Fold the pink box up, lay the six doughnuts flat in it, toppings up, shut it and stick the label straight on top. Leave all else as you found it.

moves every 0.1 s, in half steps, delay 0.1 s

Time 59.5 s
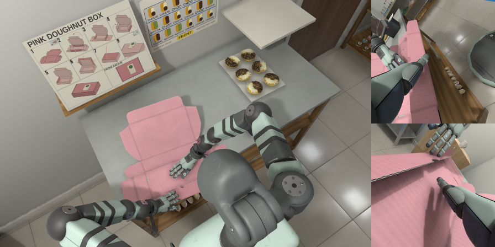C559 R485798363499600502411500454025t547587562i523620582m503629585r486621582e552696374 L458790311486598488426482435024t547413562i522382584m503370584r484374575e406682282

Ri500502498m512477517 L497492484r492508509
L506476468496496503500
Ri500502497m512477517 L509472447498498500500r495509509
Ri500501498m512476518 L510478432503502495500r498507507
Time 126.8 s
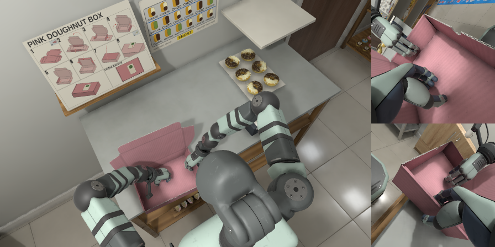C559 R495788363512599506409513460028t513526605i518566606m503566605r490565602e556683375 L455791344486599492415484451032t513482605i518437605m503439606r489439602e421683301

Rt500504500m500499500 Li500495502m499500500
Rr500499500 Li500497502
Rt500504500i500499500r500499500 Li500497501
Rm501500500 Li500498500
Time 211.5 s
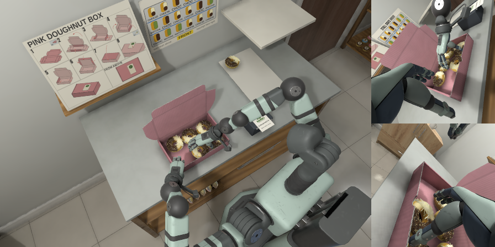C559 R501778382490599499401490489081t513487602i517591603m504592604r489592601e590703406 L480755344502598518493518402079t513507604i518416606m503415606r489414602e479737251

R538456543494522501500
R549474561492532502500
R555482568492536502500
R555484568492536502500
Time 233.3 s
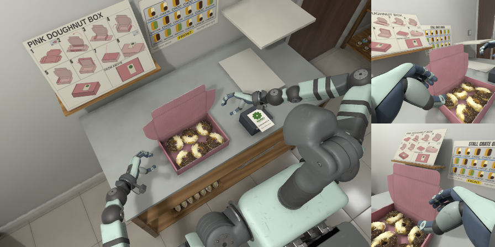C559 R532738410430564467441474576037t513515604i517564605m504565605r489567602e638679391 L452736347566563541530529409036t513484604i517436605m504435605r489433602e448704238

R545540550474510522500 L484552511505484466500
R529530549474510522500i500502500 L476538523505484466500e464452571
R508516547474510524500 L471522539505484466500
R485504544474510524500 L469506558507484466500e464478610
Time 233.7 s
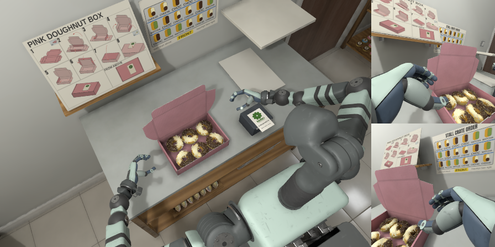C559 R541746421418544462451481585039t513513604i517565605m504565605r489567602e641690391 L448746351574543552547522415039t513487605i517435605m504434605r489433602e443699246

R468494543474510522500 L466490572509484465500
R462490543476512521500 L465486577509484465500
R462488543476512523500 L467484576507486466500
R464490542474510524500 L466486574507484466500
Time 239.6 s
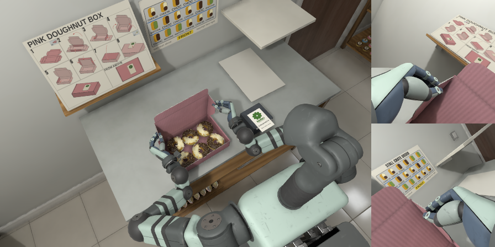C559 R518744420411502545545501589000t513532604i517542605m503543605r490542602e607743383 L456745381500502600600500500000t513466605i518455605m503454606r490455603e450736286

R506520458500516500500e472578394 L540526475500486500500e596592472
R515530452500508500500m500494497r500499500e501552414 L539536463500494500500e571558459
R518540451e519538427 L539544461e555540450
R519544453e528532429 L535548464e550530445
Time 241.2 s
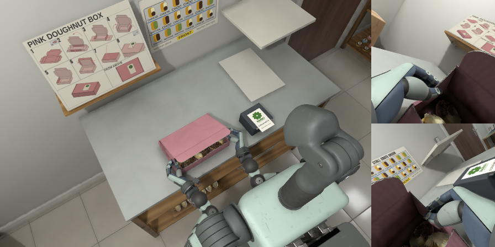C559 R530771399415502553553500585000t511532604i517544606m502545606r490540601e616767339 L470772362492502600600500508000t511465605i518453605m504452607r490458602e483762259

R500500498 Lt506487495i499508497m500510495
hold
Rt504512496
Rt502506498i500496498m501496498
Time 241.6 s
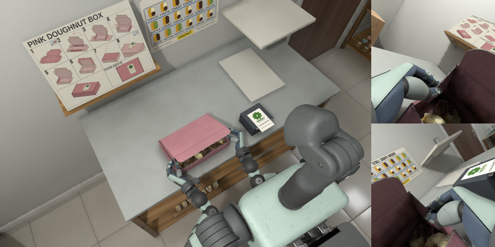C559 R530771399416501554554499584000t511532604i517543606m502545606r490540601e616767339 L470772362492502600600500508000t513465604i518454605m504453606r490458602e484762259

Rt499500500i500501500m500501500
Rt500499500r500501500
L502498500
Rt500499500i500501500m500501500r500502500
Rt500499500m500502500r500503500
Rt500495500i500506499m500506499r500507500
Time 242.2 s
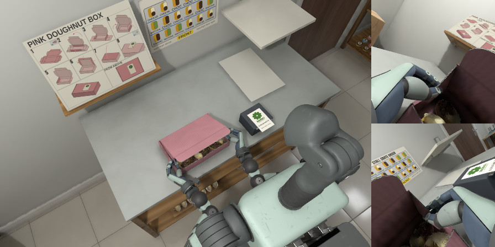C559 R530771399415502553553500585004t511530604i517546606m502547606r490541601e616767339 L470772362492502600600500508000t514465604i518454605m504453606r490458602e483762259

Rt501492500i500512499m500511499r500512501
Rt501489500i500516498m501511499r500514501
Rt501488500i500513500m501511500r499515501
Rt501488500i500509500m501510500r500510500
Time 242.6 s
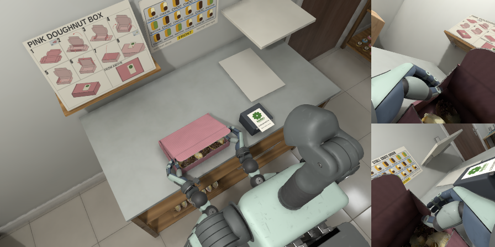C559 R530771399415502553553500585026t512521604i517559605m503558605r490555602e616767339 L470772362492502600600500508000t514465605i517455605m504454606r490458602e483762259

Rt501488500i500508501m500510500r500511500
Rt500488500i500509500m500510500r500512500
Rt500488500i500510500m500510500r500513500
Rt500488500i500511500m500511500r500512500 Lt502487495i500505498
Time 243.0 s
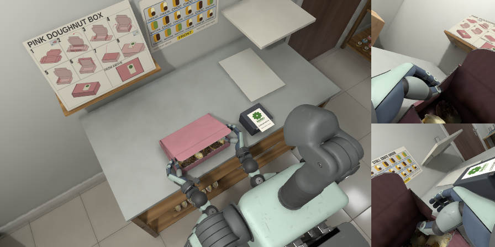C559 R530771399415502553553500585049t513508604i517569605m503569605r490568602e616767339 L470772362492502600600500508000t515465604i517455605m504454605r490458602e483762259

Rt500489500i500511500m500511500r500512500
Rt500489499m500511500r500510500
Rt500490497i500510499m500511500r500511499
Rt500489495i500511496m500511497r500511497
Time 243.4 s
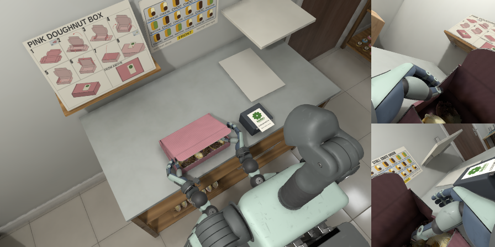C559 R530771399415502553553500585077t512493604i517582605m503583605r490583602e616767339 L470772362492502600600500508000t514465605i518455605m504454605r490458602e483762259

Rt500491496i500510496m500509497r500510497
Rt500495497
Rt500499499
R502500500t500501500
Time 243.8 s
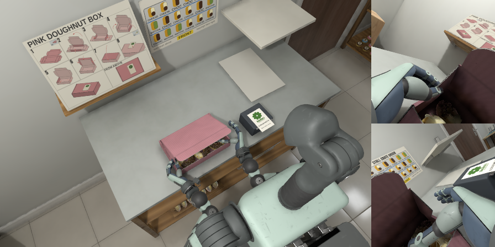C559 R530771399415502553553500585081t513482600i518594601m503595603r490596599e616767339 L470772362492502600600500508000t514466605i518455605m504454605r490458602e483762259

R502502500500498500500 L500500498
R504502499
R504500499
R513496485
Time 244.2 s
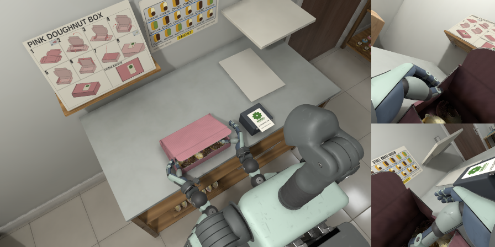C559 R530772399415502552552500585081t512483600i518595601m503595603r490596599e617767340 L470772362492502600600500508000t514466605i518455605m504454605r490458602e483762259

R529494461498498500500
R544492464497492495500 L502498498
R555488491493482487500
R556488513490474482500
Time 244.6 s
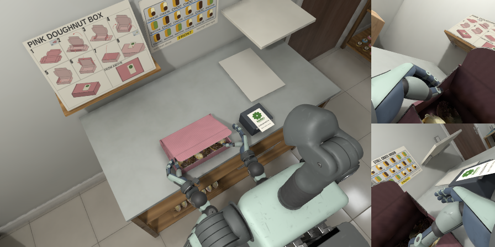C559 R535771394413504550550500587081t512483600i518595601m503595603r490596599e624766338 L470772362492502600600500508000t514466605i518455605m504454605r490458602e483762259

R552484522490472480500e601434563
R536478525488470482500e587424566
R517474523486468482500
R506472521486468482500 Lt501487495i499504499m500508496
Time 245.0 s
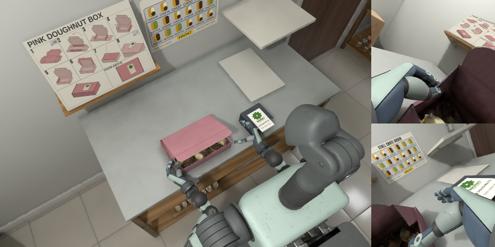C559 R545768397407520530531502595081t512483600i518595601m503595603r490596599e645752352 L470772362492502600600500508000t514465605i518455605m504455605r490458602e483762259

R506470521487470484500
R507470523487470484500
R505472523486470482500
R504472522484470483500
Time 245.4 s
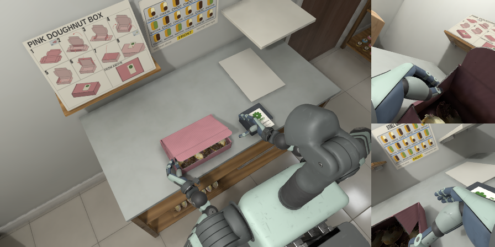C559 R547762402406533505509510599081t512483600i518595601m503595603r490596599e656730367 L470772362492502600600500508000t513465605i517455605m504455605r490458602e483762259

R504472520484468483500
R502474518484468483500
R495476517484470481500
R482480510484470481500e469488537
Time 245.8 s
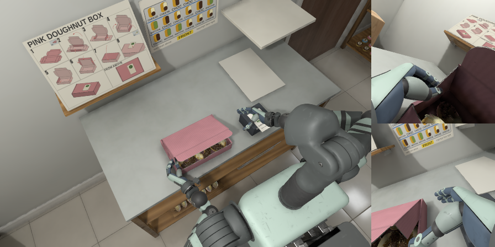C559 R547756406413544479488521597081t512483600i518595601m503595603r490596599e659713374 L470772362492502600600500508000t513465605i517455605m504455605r490458602e483762259

R465484499484468481500e451496549
R454484493486468480500e439510551
R451482492488468482500e427512552
R451484492488468482500
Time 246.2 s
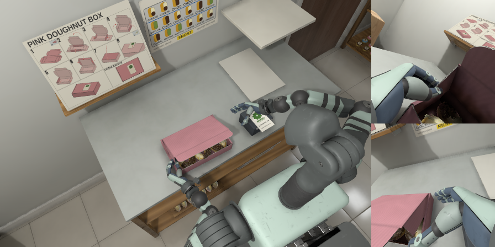C559 R541752407427551455470535589081t512483600i518595601m503595603r490596599e649713383 L470772362492502600600500508000t513466605i517455605m504455605r490458602e483762259

R451484492488470482500
R451484492488470482500
R451486492488470480500
R456496487491476486500
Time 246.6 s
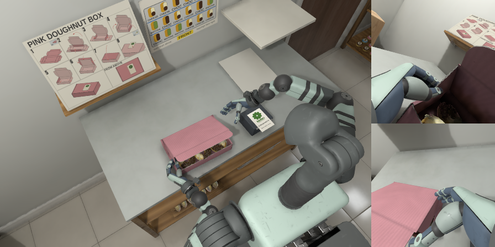C559 R531749405447554435456548576081t512483600i518595601m503595603r490596599e631712394 L470772362492502600600500508000t513466605i517455605m504455605r490458602e483762259

R465512481494486493500
R475526477497494496500
R477532476
R484526483
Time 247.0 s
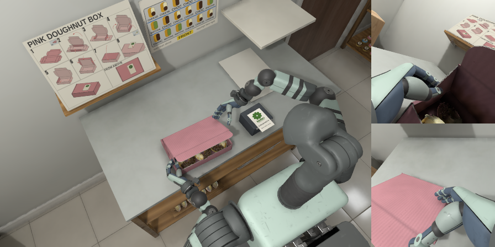C559 R523751401460553426451556567081t512483600i518595601m503595603r490596599e618711398 L470772362492502600600500508000t513466605i517455605m504455605r490458602e483761258

hold
hold
hold
R502500500500496500500 Lt501490497i500503499m500506497
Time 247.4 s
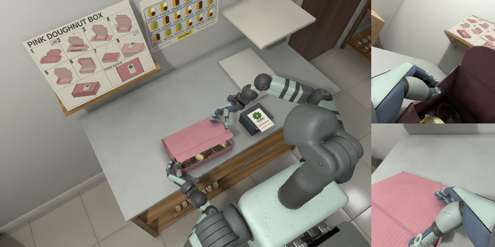C559 R521755399460553426451556567081t512483600i518595601m503595603r490596599e616713398 L470772362492502600600500508000t513466605i517455605m504455605r490458602e483761258

R502500500500494500500 Lt500497499i500501499m500502499
R502500498500494500500 Lt500501500i500499500m500499500
R502500498500494500500 L503498493r500499500
R502498500500492500500 L515496472i500499500m500498500r500498500
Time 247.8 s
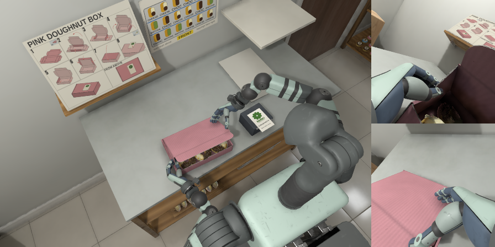C559 R521755399462553424449556565081t512483600i518595601m503595603r490596599e616712398 L470772362492502600600500508000t513467605i517454605m503454605r490458602e483761258

R502498500500492500500 L523494452498502500500t500501500i500499500r500498500
R502500498502494500500 L504490448492512500500t500503500i500497500m500496500r500496500
R504500497500494500500 L478488452484522501500t500507500i500493500m500493500r500490500
R502500498500492500500 L461488459480526502500t500510499i500490500m500491500
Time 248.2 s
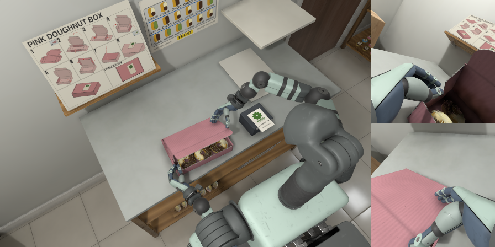C559 R522755400466553423445556562081t512483600i518595601m503595603r490597599e614711399 L473771354496505600600500504004t513469605i517452605m503452605r490456601e480758251

R500502498502492500500r499499500 L457488470478526503500t500511499i500489500m500489500r500489501
R504504497506490499500r499498500e486502501 L463490487479528506500t500512500i500489500m500489500r500490501e420408478
R507506494509486496500 L470490504480530510500t500510500i500491500m500491500r500489500
R507506494511484496500r498499500 L474492514482530510500r500491500
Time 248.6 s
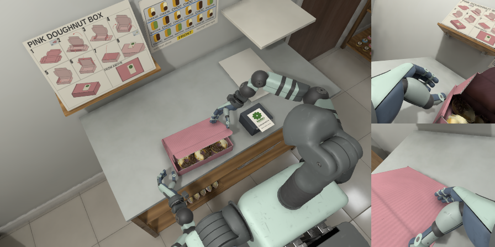C559 R522755400472555422441555560081t513483600i518595601m503595603r491597599e612711399 L464770348516521596599502483029t513481604i517440605m503439605r490443602e460738243

R507506494512484498500 L473492516482530512500
R507508494512484498500 L472492514482530512500
R507508494511484496500r497499500e489476504 L472492514482528512500
R507508494511484496500 L472492514482528512500
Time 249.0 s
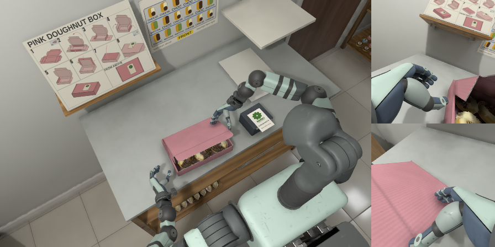C559 R523757399483563424435550557081t513483600i518595601m503595603r491596598e610709400 L459769351535536586592506460040t513487604i518434605m503434605r490434602e449720244

R507506494511484496500 L474492514482530512500
R509508492512484498500 L474492514482530512500
R509508494512486498500 L475492515480530512500
R507510494512486500500r498499501 L475492515480530512500
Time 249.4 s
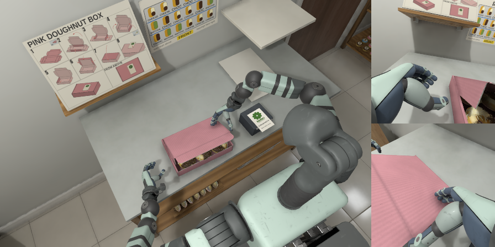C559 R524759398494570429429547553081t513483600i518595601m503595603r490596598e608705400 L453768354549550571580507440040t513487604i518434605m503434605r490434602e445709246

R507512494514484499500m500500499 L475494515482530512500e490492520
R509512494514484499500r498499501 L475494515482530512500
R507512494513484501500 L475492517482530512500
R507512494513484501500 L482494520484528513500
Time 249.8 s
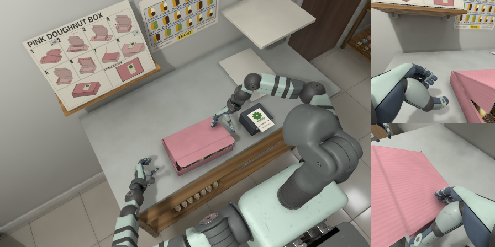C559 R526762397503579438423541549081t513483600i518595601m503595602r489595599e608705400 L446767357558565548561503421040t513487604i518434605m503434605r490434602e442707251

R507512496513486501500r499501500 L487494525489528517500
R507510496513486501500r500501500 L494496530492530518500
R509512494513484501500r500502500 L501496535496532519500
R509512494513484501500 L503496536498532521500
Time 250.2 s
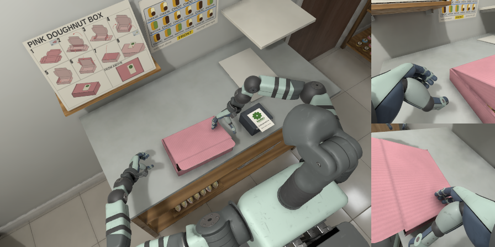C559 R527764397508585447417535544081t512483600i518595601m503596602r488595599e608704400 L443767363558575530541504409040t513487604i518434605m503434605r490434602e440712262

R507512492513484501500m500500501 L503498536500530520500
R507512492513486501500r501501500 L503496536500530520500
R507512492513486501500r501500500 L503498536498530521500
R507512494513486503500 L503496536500530520500
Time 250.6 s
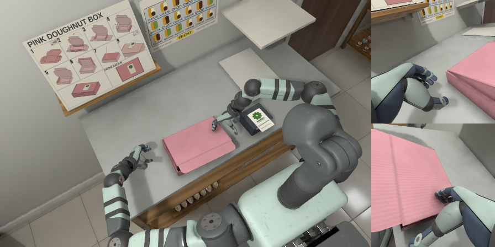C559 R528767396512589456413531538081t513483600i518595601m503596602r488597599e609704400 L443767370553583518521508403040t513487604i518434605m503434605r490434602e440714271

R507512496513486505500 L503496536500530520500
R507514496513486505500m501499500e508512498 L505498536498530521500
R505514497513486505500e505516497 L505498536498530521500
R505512497513486505500 L503496534500530520500
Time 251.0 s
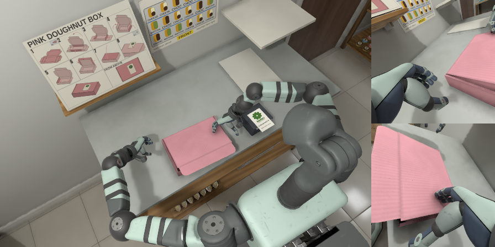C559 R529770396513594468408524532081t513483600i518595601m503597602r489596599e611705400 L443767378542590507496509400040t513487604i518434605m503434605r490434602e440712286

R505512495513486505500m501499501 L503498534500530520500
R507514494513486505500 L505500534500530520500
R505514497513486505500 L505498536500530520500
R501512494511486504500 L505498536498530521500
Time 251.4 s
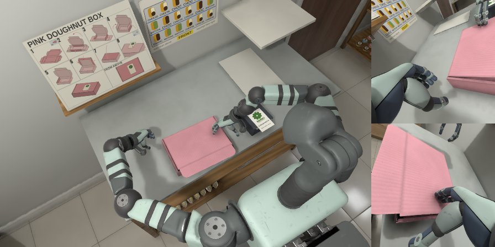C559 R530772396511597480404516524081t513483600i518595601m503596602r489596599e614707399 L443767385529596498472507404040t513487604i518434605m503434605r490434602e443707302

R493506487506488501500m502499500 L509498535500530520500
R479498478500490498500 L520500537502530520500
R465494470497492495500 L530506539504530522500
R456494466 L543512542508528521500
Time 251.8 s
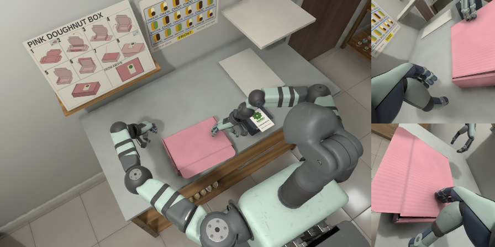C559 R528774394511598486402514516081t513483600i518595601m504595602r489596599e612708400 L445767394513599494450501413040t513487604i518434605m503434605r490434602e451701319

R455496462500498500500 L554518542510528520500
R455498460502498502500e453512498 L562520542510528520500
R455500460502500502500m499500500 L562516544510528520500
R457500460502500502500m499501500 L560516543508528521500
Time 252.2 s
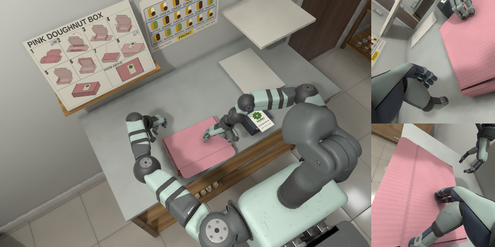C559 R518773386513598486402515514081t512483600i518595601m505595602r489596599e601708400 L455771404496600500432497426040t513487604i518434605m503434605r490434602e458701327

R457502462505500503500 L558518541508526521500
R455502462 L552528534507518513500
R455500460502500502500 L548536523505508505500
R455500458e448512484 L542538518502502502500
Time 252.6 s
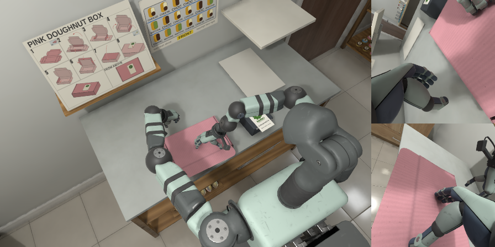C559 R508773378511599488402513515081t512483600i518595601m503595602r489596599e591709398 L467776414484598508421491440040t513487604i518434605m503434605r490434602e467702335

R457502462502500502500 L537536513
R475502477 L524522507e537522519
R494500491m501501500 L510506498e520512510
Le507504505
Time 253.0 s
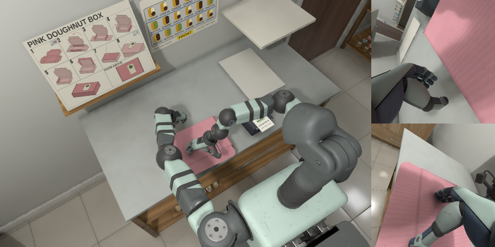C559 R499774372510599490402511515081t512483600i518595601m503595602r489596599e581710396 L474783417483598509420491441040t513487604i518434605m503434605r490434602e475707339

hold
hold
L501498496
hold
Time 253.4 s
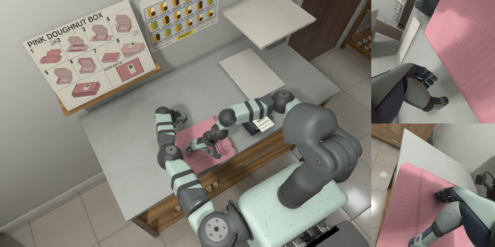C559 R499773371510599490402511515081t513483600i518595601m504596602r489596599e581710396 L474783417483598509420492441040t513487604i518434605m503434605r490434602e475707339

R502502500
Rm500500501
hold
hold
R502502500500498498500m499500500 B500501499
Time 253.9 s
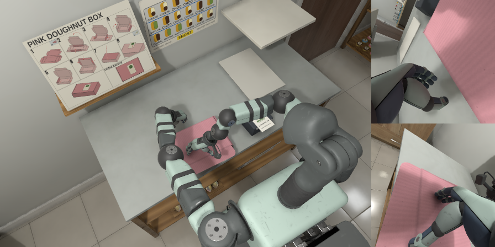C559 R499774371509599490402511515081t513483600i518595601m504596602r489596599e581710396 L474783418483598509420492440040t513487604i518434605m503434605r490434602e475707339

L499498496 B499503496
R500502502500498500500 L495498495500498500500 B497505493
R499500504502496500500m499499500 L491498494500494500500 B496508490
R496500503502494498500 L491496494500494502500 B496511487
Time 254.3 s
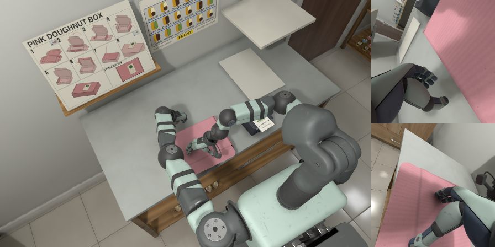C559 R500774372509599490402511514081t513483600i518595601m504597602r489596599e582710395 L474784418483598509420491441040t513487604i518434605m503434605r490434602e475708339

R495498503500494498500 L489496494500494500500 B495512484
R495500503500494500500 L487498495500494500500 B494512484
R497500505500494500500 L489498494500494500500 B494512484
R499500504500494500500 L491498494502494500500 B495512485
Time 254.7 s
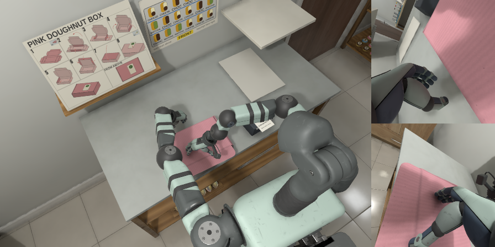C559 R499774371510599490402511514081t513483600i518595601m502595602r489596599e583710389 L474784417483598509420491441040t513487604i518434605m503434605r490434602e474708339

R498498502500494500500m501500500 L491498496502494500500 B496510487
R498498502 L493498495500496500500 B497508490
R500500502500498500500 L497498496 B498505493
R502500502500498500500 L501498496500498502500
